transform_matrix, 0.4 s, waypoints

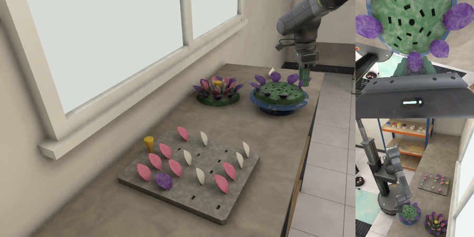R 391 -492 116, -10 -4 -99, 38 -93 0, 43. Base. Camera 302 566 547, 46 -73 -50, -87 -49 -8
matrix: 0.920 0.378 -0.101 0.391 0.375 -0.926 -0.041 -0.492 -0.109 0.000 -0.994 0.116; gripper: 0.043
base: 0.000 0.000 0.000

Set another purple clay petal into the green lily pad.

matrix: 0.919 0.380 -0.103 0.391 0.378 -0.925 -0.041 -0.492 -0.111 -0.002 -0.994 0.108; gripper: 0.037
base: 0.000 0.000 0.001
